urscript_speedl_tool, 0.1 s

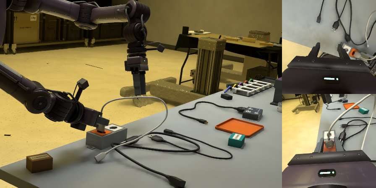R -91 433 1324, 53 39 76, 82 0 -57, 34. L 31 372 1500, 17 96 -24, -27 -18 -94, 60. Camera 1318, 2 25 97, 100 -9 0

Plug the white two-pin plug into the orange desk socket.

speedl(in_tool([0.007, 0.001, 0.029, 0.00, 0.00, 0.00]), a=5) # right
rq_move(255) # right
speedl(in_tool([0.000, 0.000, 0.000, 0.00, 0.00, 0.00]), a=5) # left
rq_move(116) # left
